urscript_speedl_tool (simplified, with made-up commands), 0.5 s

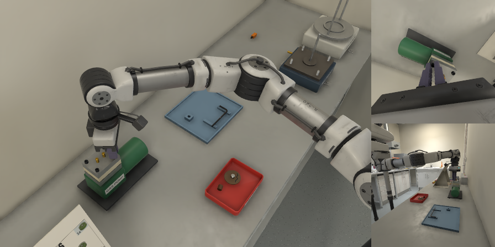R -167 719 532, 1 100 0, 1 0 -100, 8. Base. Camera 866, 2 75 66, 100 -3 0

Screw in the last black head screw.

speedl(in_tool([-0.001, 0.000, 0.000, 0.01, 0.00, 2.22]), a=5)
rq_move(254)
set_base([0.000, 0.000, 0.000])
